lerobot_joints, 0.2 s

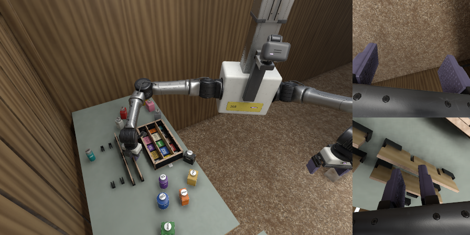R joints 105 90 -115 93 90 -80 20, 392 -625 88, 0 0 -100, 30 95 0, 24. L joints 114 36 -97 89 110 -98 53, 552 191 334, 0 0 -100, 0 -100 0, 94. Torso joints 245. Camera 958 -348 961, -71 -5 -70, -8 100 0
{"right_j1.pos": 105.3, "right_j2.pos": 89.9, "right_j3.pos": -115.2, "right_j4.pos": 92.5, "right_j5.pos": 89.7, "right_j6.pos": -80.4, "right_j7.pos": 20.0, "right_grip.pos": 25, "left_j1.pos": 114.5, "left_j2.pos": 35.9, "left_j3.pos": -97.2, "left_j4.pos": 88.5, "left_j5.pos": 109.6, "left_j6.pos": -97.8, "left_j7.pos": 52.7, "left_grip.pos": 100, "t1.pos": 244.6}

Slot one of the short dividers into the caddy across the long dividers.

{"right_j1.pos": 104.3, "right_j2.pos": 88.0, "right_j3.pos": -114.8, "right_j4.pos": 89.4, "right_j5.pos": 90.7, "right_j6.pos": -79.8, "right_j7.pos": 8.6, "right_grip.pos": 25, "left_j1.pos": 114.5, "left_j2.pos": 35.9, "left_j3.pos": -97.2, "left_j4.pos": 88.5, "left_j5.pos": 109.6, "left_j6.pos": -97.8, "left_j7.pos": 52.7, "left_grip.pos": 100, "t1.pos": 244.6}
